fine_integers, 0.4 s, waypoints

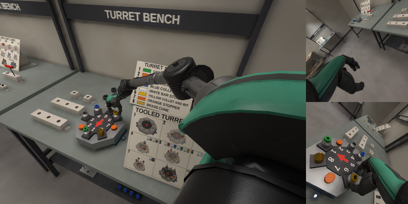R 609 -422 122, 1 -2 -100, 97 26 0, 24, tips 15 19 124, 15 74 125, 6 44 72, -10 41 64, -22 40 57. L 455 406 448, -1 0 -100, -100 -1 1, 43, tips 15 -17 125, 24 -76 125, 6 -76 125, -10 -41 66, -22 -39 59. Base. Head -51 38. Camera 56 -67 680, 49 -61 -62, -78 -63 0
60903,-42229,12171,19021,24776,-230,2443,1455,1945,12438,1471,7393,12549,649,4383,7243,-991,4112,6372,-2179,3970,5688,45476,40605,44781,22297,-22081,-150,4334,1529,-1739,12453,2373,-7578,12545,640,-7568,12542,-1010,-4063,6630,-2151,-3855,5946,0,0,0,-8942,6641

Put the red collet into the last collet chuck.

58646,-46811,16973,19785,24134,-242,2467,1466,1936,12440,1465,7376,12546,648,4392,7403,-991,4016,6585,-2182,3975,5869,45451,40601,44797,22298,-22081,-148,4332,1534,-1745,12454,2370,-7581,12543,634,-7612,12523,-1015,-4073,6609,-2099,-3863,5922,7,0,0,-8940,6641
